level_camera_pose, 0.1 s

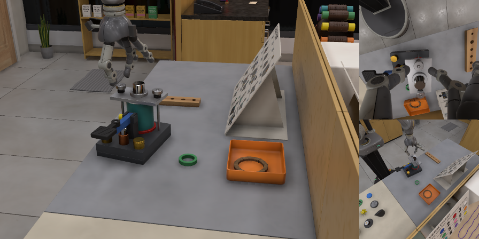R -183 420 1221, 1 100 2, 48 -2 88, 45, tips 0 -35 176, 30 124 157, 0 33 178, -30 125 157. Base. Camera 625, -1 42 91, 100 2 0
R454605555501600502548498588045t500500500i500500500m500500500r500500500 B500500500

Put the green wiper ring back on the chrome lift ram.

R454605555501600502548498588049t500497501m500503502
